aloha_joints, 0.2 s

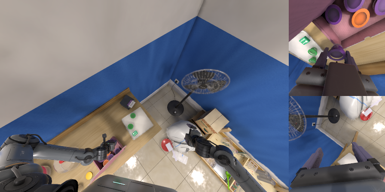R joints -23 59 -17 131 -37 -57 1, 317 -290 307, 42 0 -91, -91 0 -42, 94. L joints 18 60 -108 111 22 -53 -89, 146 277 137, 27 5 -96, -17 98 0, 54. Torso joints 736. Base. Head 10 66. Camera 219 10 1046, 40 7 -91, 18 -98 0
[0.311, 1.039, -1.887, 1.943, 0.392, -0.931, -1.548, 0.57, -0.396, 1.027, -0.302, 2.289, -0.650, -0.995, 0.021, 1.00, 0.736, 0.000, 0.000, 0.000, 0.176, 1.151]

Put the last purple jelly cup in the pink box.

[0.267, 1.040, -1.929, 1.901, 0.495, -0.883, -1.576, 0.54, -0.395, 1.027, -0.302, 2.289, -0.650, -0.996, 0.021, 1.00, 0.736, 0.000, 0.000, 0.000, 0.177, 1.151]
